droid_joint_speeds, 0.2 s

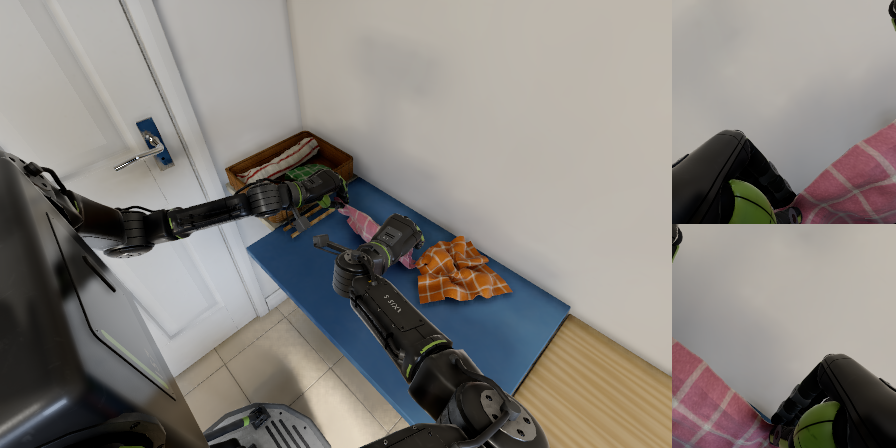R joints 59 18 -94 91 -16 -66 95, 578 22 105, 57 9 -82, 81 13 57, 0, tips 12 38 125, 17 52 126, 4 51 126, -13 47 122, -27 49 109. L joints 15 34 -29 104 -7 -37 46, 575 206 105, 57 -6 -82, -82 9 -57, 0, tips 15 -33 123, 17 -47 124, 3 -46 125, -12 -47 122, -28 -49 109. Torso joints 476. Base. Camera 162 -265 669, 44 54 -72, 75 -66 -4

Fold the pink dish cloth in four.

[-0.17, 0.04, -0.04, 0.14, -0.25, -0.13, 0.10, 1.00, 0.000, 0.000, 0.000, 0.000, 0.000, 0.000, 0.000, 0.000, 0.000, 0.000, 0.000, 0.000, 0.000, 0.000, 0.000, -0.31, -0.02, 0.11, 0.14, -0.22, 0.10, 0.08, 1.00, 0.000, 0.000, 0.000, 0.000, 0.000, 0.000, 0.000, 0.000, 0.000, 0.000, 0.000, 0.000, 0.000, 0.000, 0.000, 0.000, 0.000, 0.000, 0.00]
